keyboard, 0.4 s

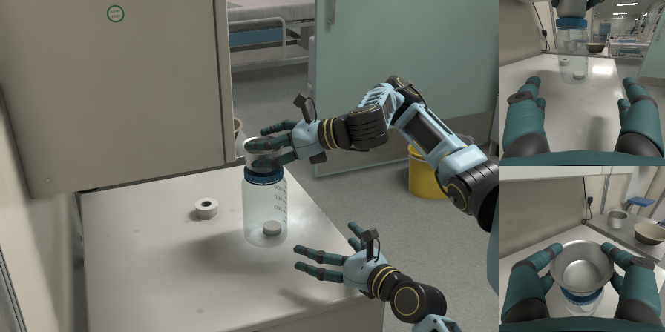R 8 455 968, -87 32 38, 39 -1 92, 53, tips 19 -34 131, 19 34 131, -19 39 131, -19 -40 131. L 127 610 835, -54 8 84, 84 0 54, 112, tips 19 66 131, 19 -66 132, -19 -66 132, -19 66 131. Camera 675, -2 46 89, 100 4 0

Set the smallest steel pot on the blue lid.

R> s1 z11 thumb 0 -8 0 index 0 8 0 middle 0 6 4 ring 0 -6 4
